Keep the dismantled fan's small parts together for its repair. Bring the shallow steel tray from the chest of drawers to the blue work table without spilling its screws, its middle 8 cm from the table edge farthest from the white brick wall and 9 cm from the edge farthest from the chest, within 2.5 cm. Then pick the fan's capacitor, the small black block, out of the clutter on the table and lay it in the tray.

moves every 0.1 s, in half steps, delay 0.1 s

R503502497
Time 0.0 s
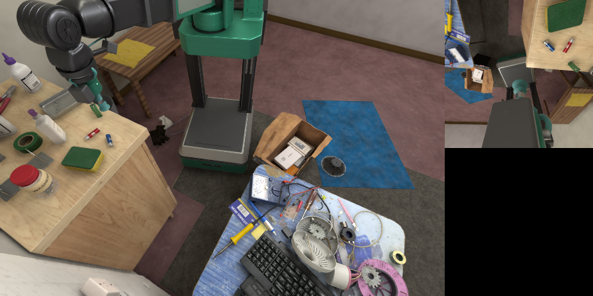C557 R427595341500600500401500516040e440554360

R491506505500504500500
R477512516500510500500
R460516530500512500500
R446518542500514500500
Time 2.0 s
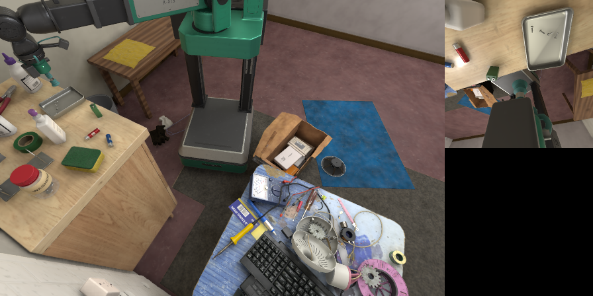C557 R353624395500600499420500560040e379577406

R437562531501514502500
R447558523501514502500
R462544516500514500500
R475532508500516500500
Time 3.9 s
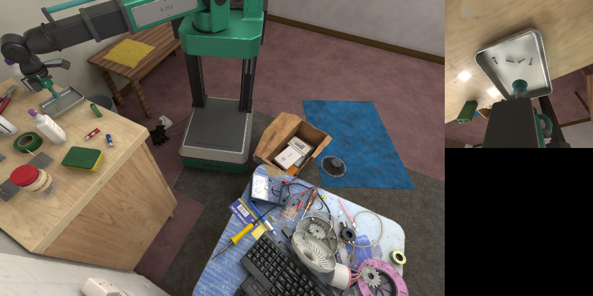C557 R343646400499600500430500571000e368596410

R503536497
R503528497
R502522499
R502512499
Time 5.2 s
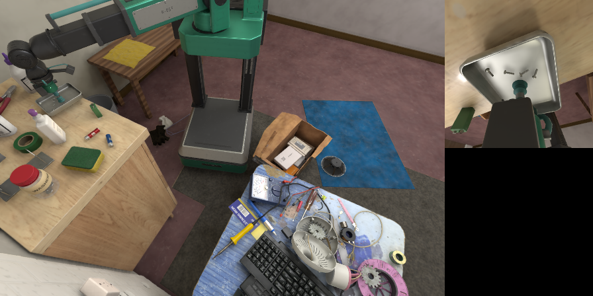C557 R344641400499600500430500571000e368594410

R536424491
R551434486
R557450484
R550466485
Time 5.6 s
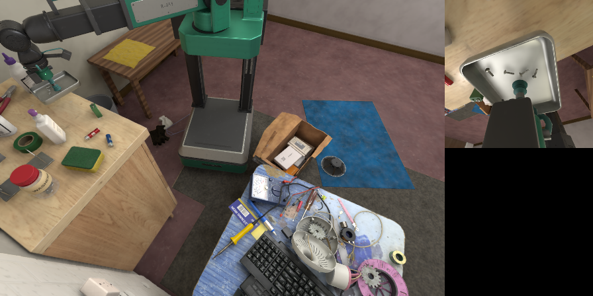C557 R353629398499600500430500571000e378582409

R537480488
R521492491
hold
R503502497
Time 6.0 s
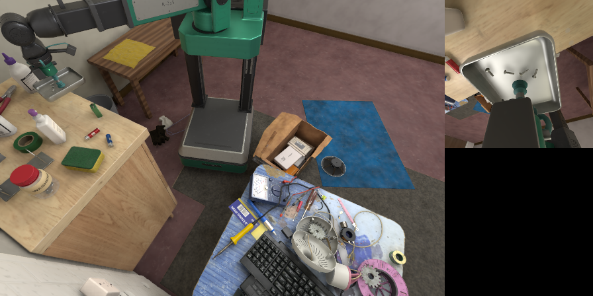C557 R358626397500600500430500571000e382580408

R502502499
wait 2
R521502491
R544500484
R570500478
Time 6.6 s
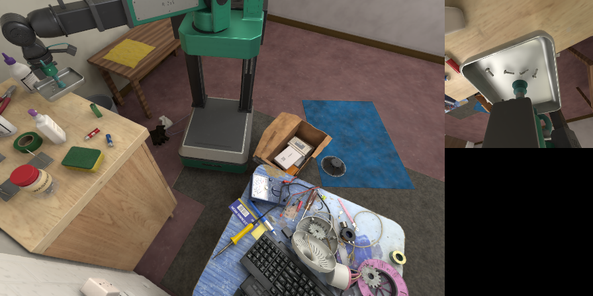C557 R361626396499600500430500571000e386579407

R589500473
R611500465500496500500
R627498459500494497500
R639500455500492497500
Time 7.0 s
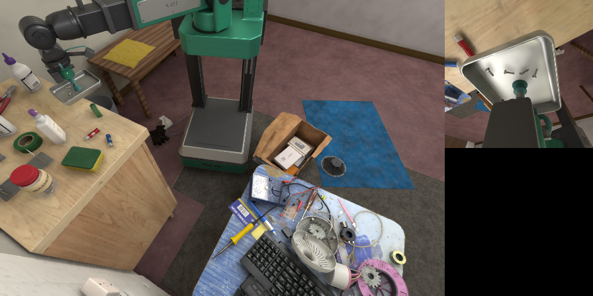C557 R385625389500600500428500570000e406579403

R635504453500490500500
R633510447500490500500
R633516442499490498500
R629522440499488498500
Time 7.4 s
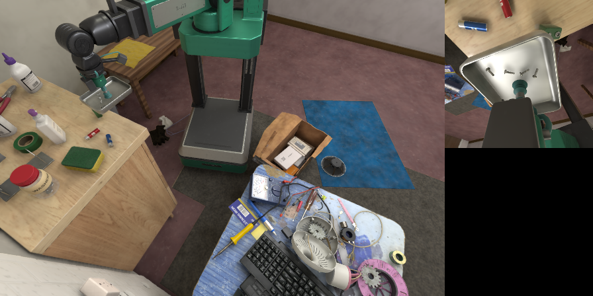C557 R410626380499600500424499565000e431581396

R628526441500488500500
R628530441500490500500
R629534443499490498500
R627538447500488497500
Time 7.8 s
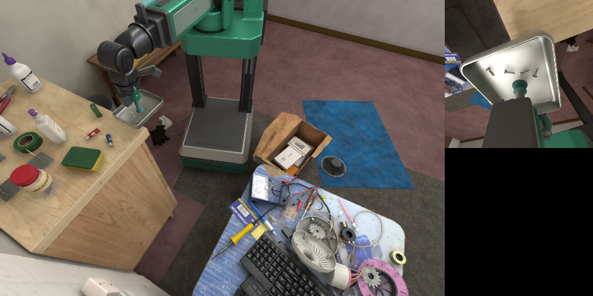C557 R438631369499600500419499559000e453586388

R627540452500488497500
R629542455499490498500
R635542459500490500500
R630542463500490500500
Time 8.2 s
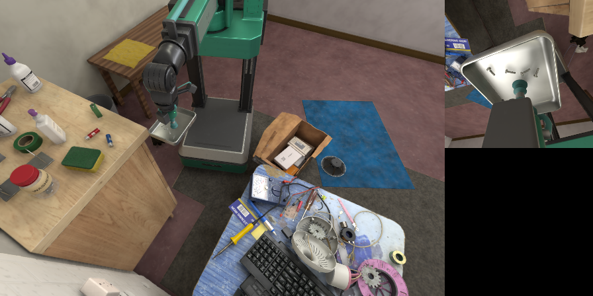C557 R466640359499600500414500552000e476593380

R631542464499490498500
R633544463500488497500
R630542460502488499500
R628542454500490500500
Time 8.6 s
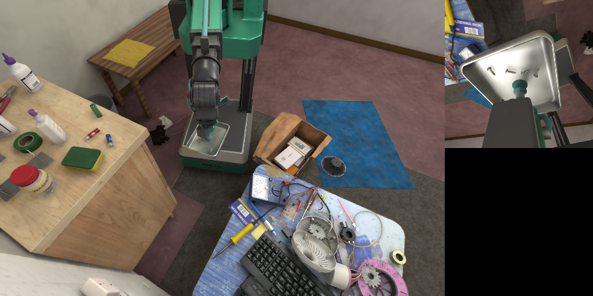C557 R494648352500600500410500544000e498601373

R631544451500490500500
R628544451500488497500
R625540451500488497500
R630542450500490500500
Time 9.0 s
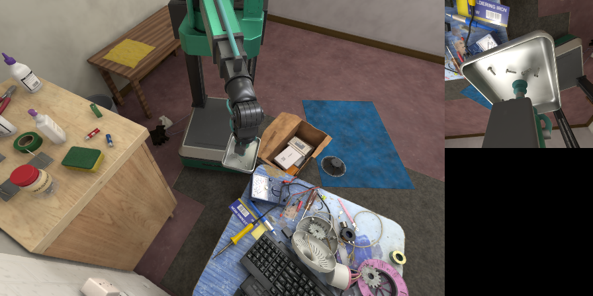C557 R521657343500600500407500537000e521608363

R630542450500490500500
R627542452500490500500
R625542454500488500500
R629544453500488500500
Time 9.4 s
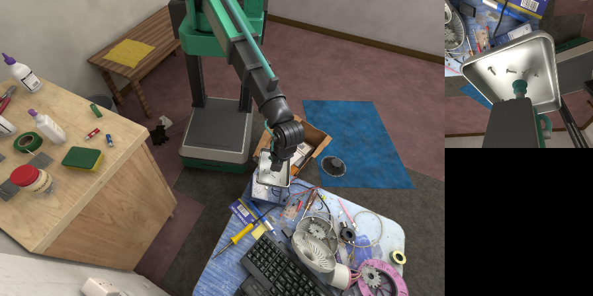C557 R552666332499600500404499528000e546617352

R628542451500490497500
R627540452500490497500
R629542453500488500500
R628544454500488500500
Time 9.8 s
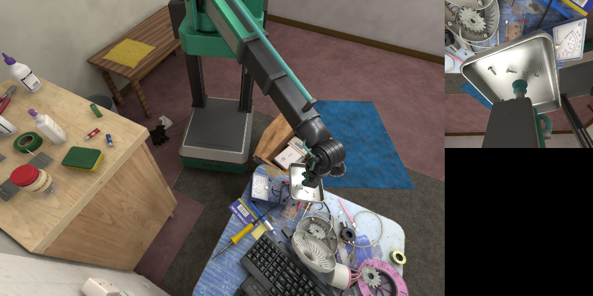C557 R576674323500600500402500522000e571625341

R629544453500490500500
R627544452500490500500
R629544453500490500500
R625546454502490499500
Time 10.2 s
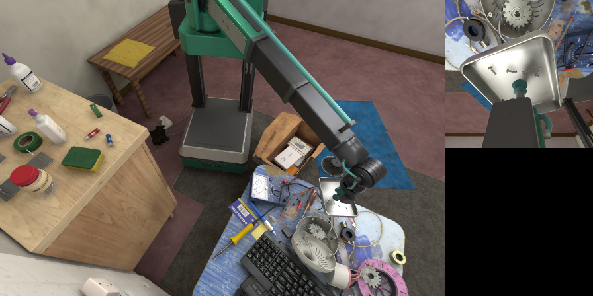C557 R608684312499600500401499513000e597634330

R625548454502488499500
R628550454500488500500
R624552455500490500500
R610558461499492498500
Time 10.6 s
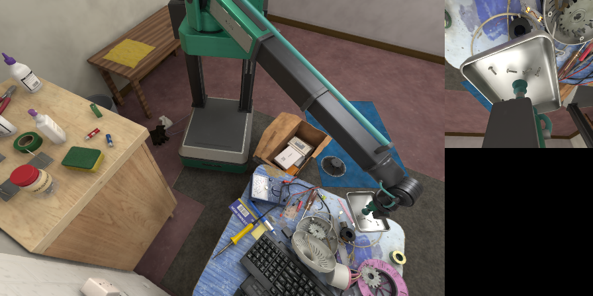C557 R631692304499600500400499506000e622644319

R585564468499494498500
R559568477500496500500
R535570486
R516558494
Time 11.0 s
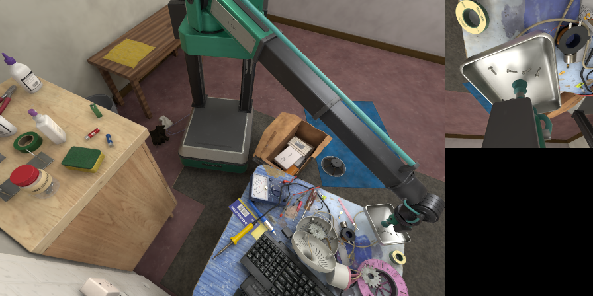C557 R648708298499600500400499502000e635657314

R507540496
R502524499
hold
hold
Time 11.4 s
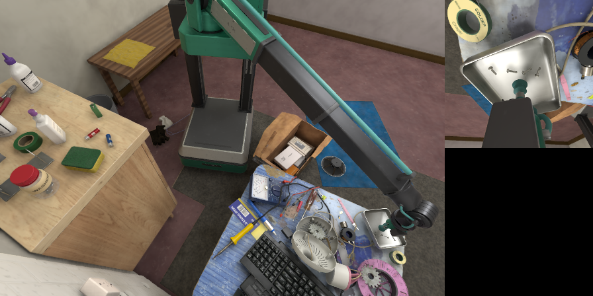C557 R649713297500600500400500502000e636662313

hold
hold
R502504499
R500506500
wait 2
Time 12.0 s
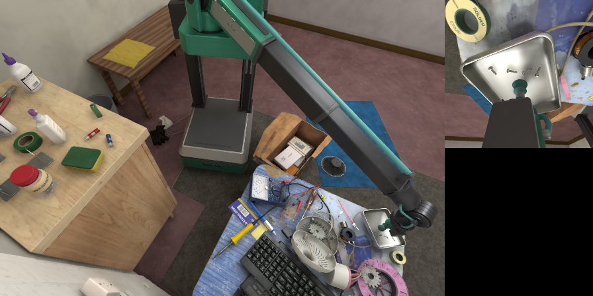C557 R649713298500600500400500502000e636662313

hold
R504518499500498500500
R507534499
R506538498500498500500
R503530497500498500500
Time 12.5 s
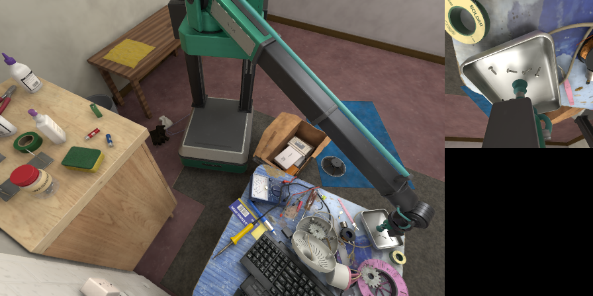C557 R650718298500600500400500500000e637667313

R502522499
R500518500
hold
hold
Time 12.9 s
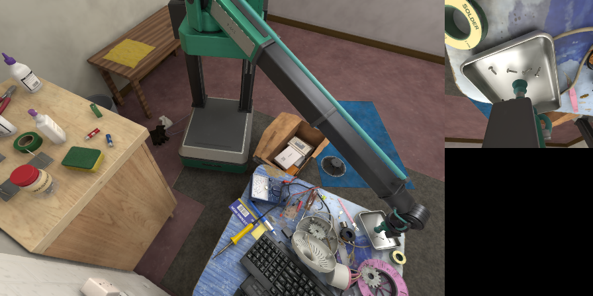C557 R650720298500600500400500500000e637669313

hold
R502508499500500500530
hold
hold
hold
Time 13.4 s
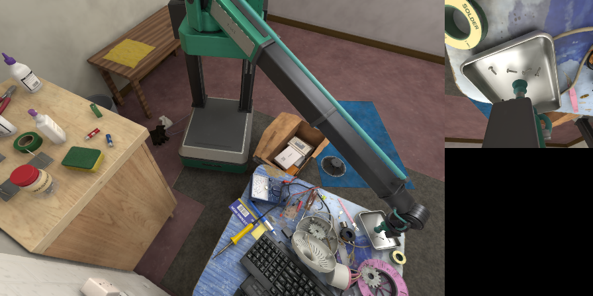C557 R650721298500600500400500500040e637669313

hold
hold
R495492504
R492480506
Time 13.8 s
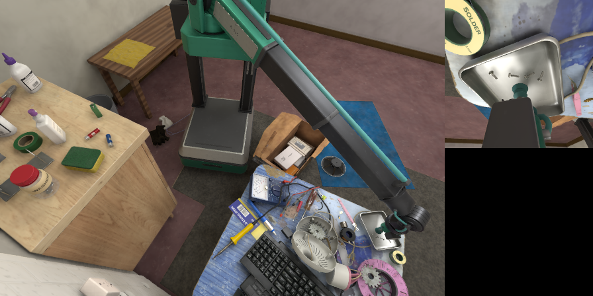C557 R651722297499600500400499500040e635666315

R495472504
R499460498
R494440499500502500500
R477422504500508497500
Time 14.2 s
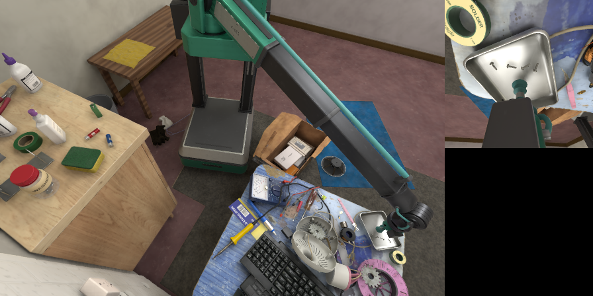C557 R650714297500600500400500500040e634657316

R460422508499516496500
R434438511496520495500
R412460516495520494500
R403482518495520494500
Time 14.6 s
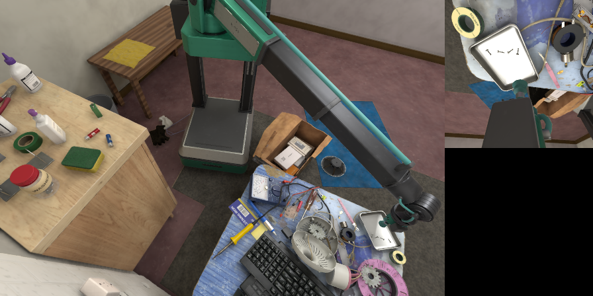C557 R639699299503600498401503512040e619645320

R398494517496520495500
R398502517496520495500
R398502517496520495500
R399502519496520495500
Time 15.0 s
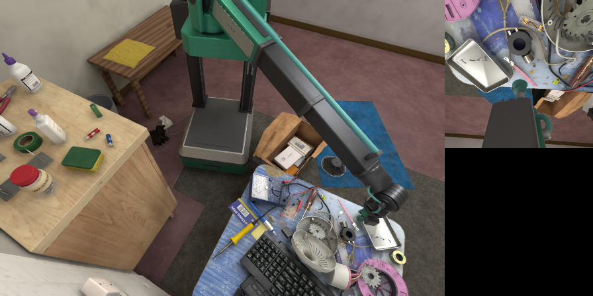C557 R617697303507600494404508526040e597643327

R398502517496520495500
R396502519496520495500
R399500516496520495500
R399502513495520494500
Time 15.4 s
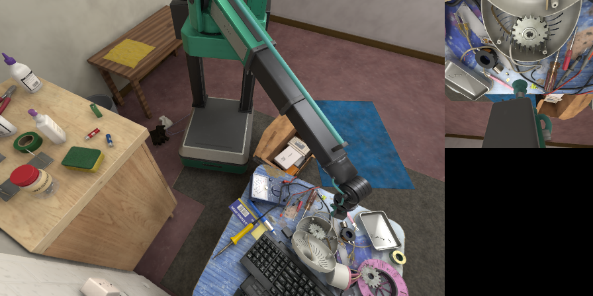C557 R595697307509599490409512540040e575643333

R397504507495520494500
R397506497496520495500
R402508485496520495500
R412518469496520495500
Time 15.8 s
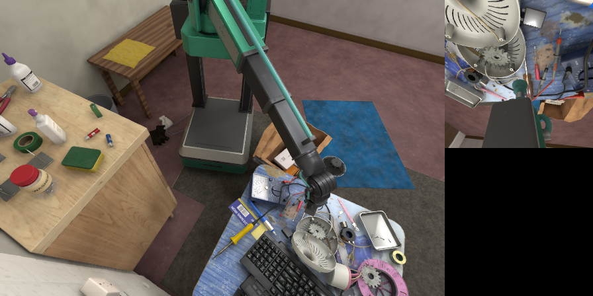C557 R572697308512598485417518552040e554643336

R430526456496518495500
R456540459497512497500
R474550469
R491546479
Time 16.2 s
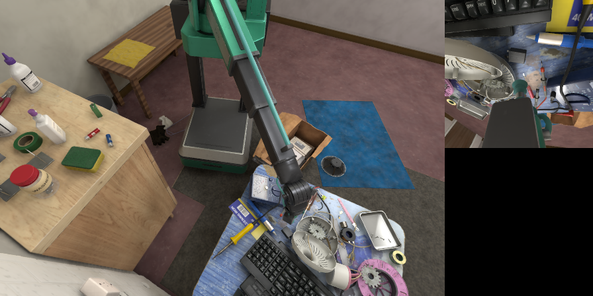C557 R559705299513597482424522561040e545650330

R498534488
R502520496
hold
hold
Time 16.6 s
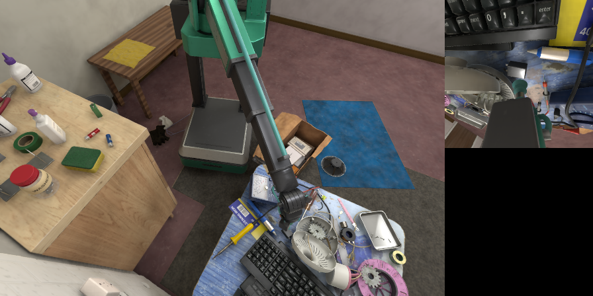C557 R559709298513597481424522561040e545654328

hold
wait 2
R500500500
hold
hold
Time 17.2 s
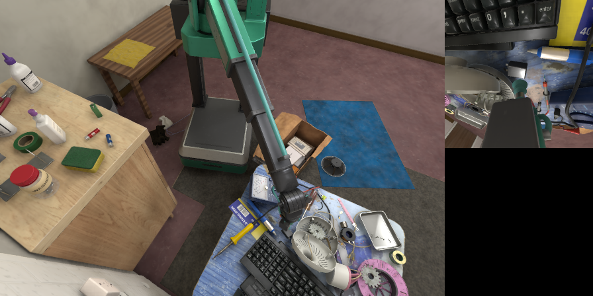C557 R559709298513597481424522561040e545654329

hold
R506516495500500500460
R510530490
R508536488
R508534491
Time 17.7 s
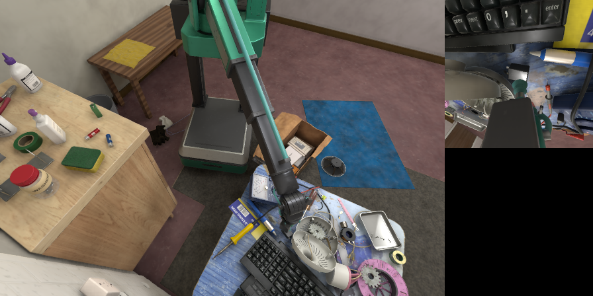C557 R560714296513597481424522561000e546658327

R505528496
R502526499
R499522498
R499518498
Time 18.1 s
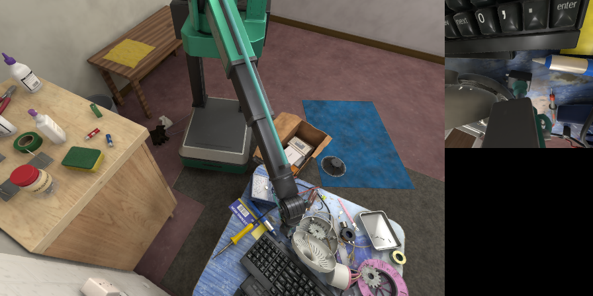C557 R561718296513597481424522561000e546662326

hold
R500510500
hold
hold
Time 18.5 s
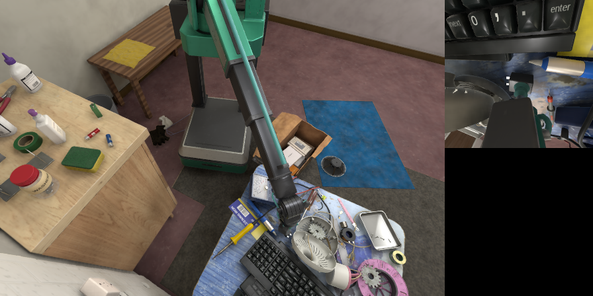C557 R559718297513597481424522561000e547664325

R508508494
R504500499
R492476515
R485458526
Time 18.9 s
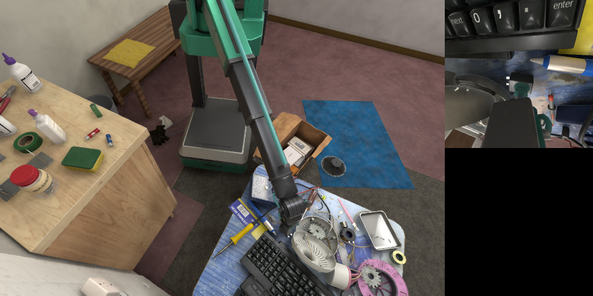C557 R559716297513598482423521561000e547662326

R494444531
R511436532
R544444534
R572450537
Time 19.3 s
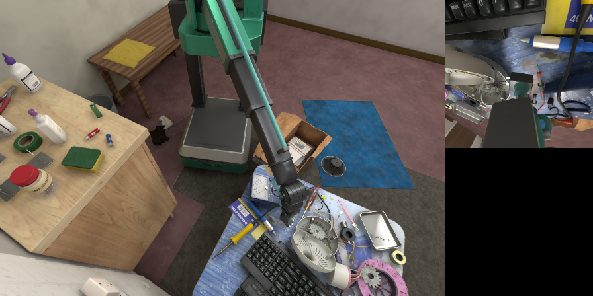C557 R562702305513597481424522561000e549650333

R591462534
R601474525503500500500
R607486513
R609492503504500502500
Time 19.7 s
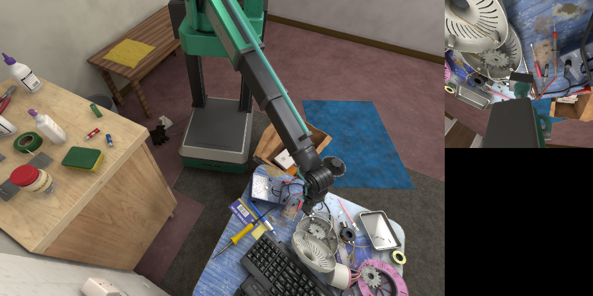C557 R585695311512598483423520561000e568644338

R609498493
R608502486504500502500
R607504484
R610504482504500502500
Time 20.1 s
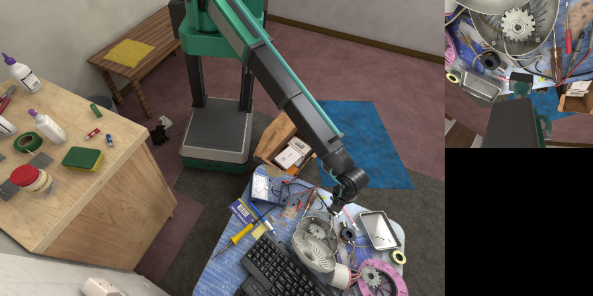C557 R609695309510598485423517562000e590644333

R611504481
R608506480504500502500
R610506482
R605510483503500503500
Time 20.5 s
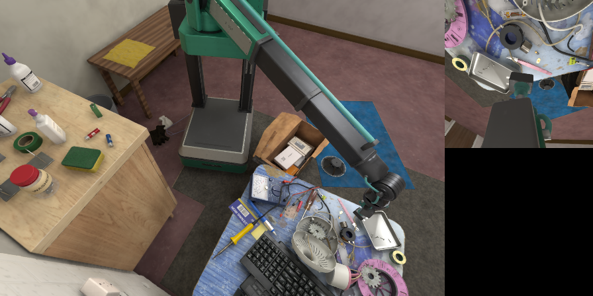C557 R632695305509599488423514562000e613645328

R598524484503500503500
R587540485504500502500
R561556489
R539562494503500500500
